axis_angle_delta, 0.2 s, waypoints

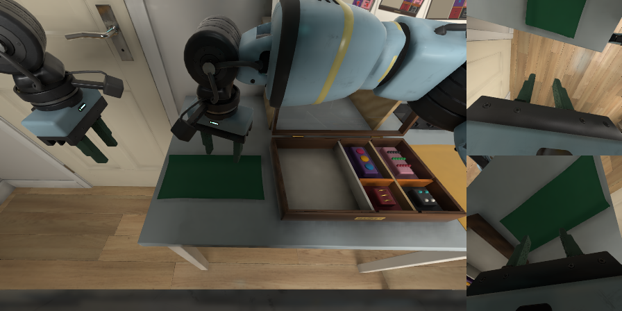R 472 24 90, 0 0 -100, 37 93 0, 58. L 458 272 115, 0 1 -100, -100 1 0, 36. Base. Head 0 52. Camera 223 0 392, 62 0 -78, 0 -100 0

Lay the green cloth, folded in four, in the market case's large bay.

right position: -0.9 1.9 0.0; rotation: 0.00 0.00 1.00 15.0
left position: 0.0 0.0 0.0; rotation: 0.92 0.27 0.28 0.1
base: 0.0 0.0 0.0
head: 0.0 -0.1
